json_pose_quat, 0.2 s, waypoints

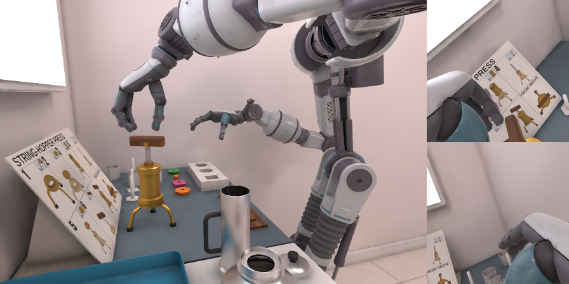R 472 -79 1030, 38 76 -52, 92 -25 30, 119, tips 21 -14 152, 30 130 154, 6 130 155. L 559 370 1113, -1 0 -100, -100 -8 1, 44, tips 21 -26 153, 30 -90 154, 6 -90 154. Base. Camera 261 1010 1192, 16 -97 -19, -99 -17 -1
{"right": {"position": [0.472, -0.079, 1.030], "rotation": [0.178, -0.647, -0.587, -0.454], "gripper": 0.119, "thumb": [0.021, -0.014, 0.152], "index": [0.030, 0.130, 0.154], "middle": [0.006, 0.130, 0.155]}, "left": {"position": [0.559, 0.370, 1.113], "rotation": [0.004, 0.735, -0.679, -0.001], "gripper": 0.044, "thumb": [0.021, -0.026, 0.153], "index": [0.030, -0.090, 0.154], "middle": [0.006, -0.090, 0.154]}, "base": [0.000, 0.000, 0.000]}

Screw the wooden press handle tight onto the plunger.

{"right": {"rotation": [0.179, -0.649, -0.583, -0.454]}, "left": {"position": [0.559, 0.361, 1.083], "rotation": [0.008, 0.744, -0.668, -0.004], "thumb": [0.022, -0.026, 0.153], "index": [0.030, -0.091, 0.154], "middle": [0.006, -0.091, 0.154]}}
